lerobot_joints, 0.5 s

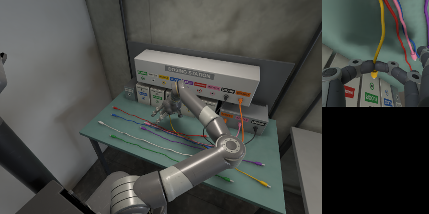R joints 44 83 97 103 -105 88 -113, 640 166 898, 16 33 -93, -83 56 5, 0, tips 0 -13 158, 30 95 176, 0 7 161, -30 95 176. Torso joints 676. Base. Camera -73 -213 1648, 65 40 -65, 50 -86 -2
{"j1.pos": 44.4, "j2.pos": 82.9, "j3.pos": 97.0, "j4.pos": 102.6, "j5.pos": -105.3, "j6.pos": 88.0, "j7.pos": -112.6, "grip.pos": 0, "thumb_x.pos": 0.0, "thumb_y.pos": -13.1, "thumb_z.pos": 157.9, "index_x.pos": 30.3, "index_y.pos": 95.1, "index_z.pos": 176.3, "middle_x.pos": 0.0, "middle_y.pos": 7.1, "middle_z.pos": 160.7, "ring_x.pos": -30.3, "ring_y.pos": 94.6, "ring_z.pos": 176.3, "t1.pos": 676.2, "forward.pos": 0.0, "left.pos": 0.0, "turn_left.pos": 0.0}

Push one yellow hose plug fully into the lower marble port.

{"j1.pos": 51.1, "j2.pos": 83.0, "j3.pos": 98.6, "j4.pos": 109.2, "j5.pos": -112.2, "j6.pos": 88.3, "j7.pos": -91.8, "grip.pos": 0, "thumb_x.pos": 0.0, "thumb_y.pos": 6.4, "thumb_z.pos": 144.4, "index_x.pos": 30.3, "index_y.pos": 95.0, "index_z.pos": 176.5, "middle_x.pos": 0.0, "middle_y.pos": -24.8, "middle_z.pos": 134.7, "ring_x.pos": -30.3, "ring_y.pos": 94.2, "ring_z.pos": 176.5, "t1.pos": 677.8, "forward.pos": -0.1, "left.pos": 0.0, "turn_left.pos": 0.0}
